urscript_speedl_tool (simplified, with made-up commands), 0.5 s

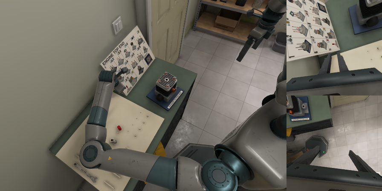R 524 660 647, 0 100 0, 79 0 62, 128. L -201 828 569, 2 91 42, 72 28 -63, 24. Base. Camera 988, -6 86 52, 100 6 0

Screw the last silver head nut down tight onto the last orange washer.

right: speedl(in_tool([0.000, 0.000, 0.000, 0.00, 0.00, 0.00]), a=5)
right: rq_move(0)
left: speedl(in_tool([-0.081, -0.080, 0.053, 0.05, 0.08, -0.72]), a=5)
left: rq_move(207)
set_base([0.000, 0.000, 0.000])
